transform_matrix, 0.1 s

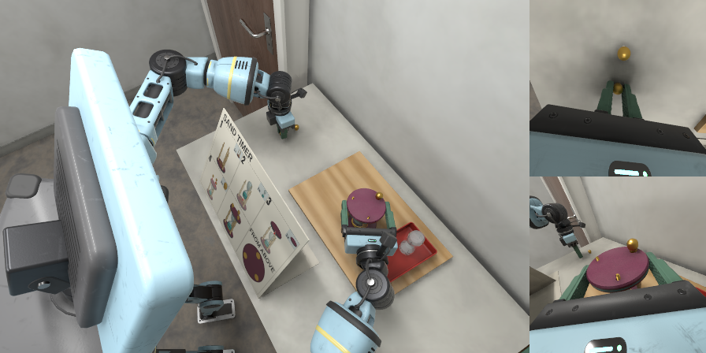R 613 188 133, 16 98 -14, 99 -17 -1, 95. L 435 543 19, -1 0 -100, 30 -95 0, 17. Base. Camera 402 -124 886, -4 50 -86, 99 -9 -10
right matrix: 0.036 0.986 0.163 0.613 0.137 -0.166 0.977 0.188 0.990 -0.013 -0.141 0.133; gripper: 0.095
left matrix: 0.952 0.305 -0.011 0.435 0.305 -0.952 -0.003 0.543 -0.012 -0.001 -1.000 0.019; gripper: 0.017
base: 0.000 0.000 0.000

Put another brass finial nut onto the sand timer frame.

right matrix: 0.032 0.986 0.164 0.613 0.139 -0.167 0.976 0.188 0.990 -0.008 -0.142 0.133; gripper: 0.084
left matrix: 0.952 0.305 -0.011 0.435 0.305 -0.952 -0.003 0.542 -0.011 -0.001 -1.000 0.035; gripper: 0.010
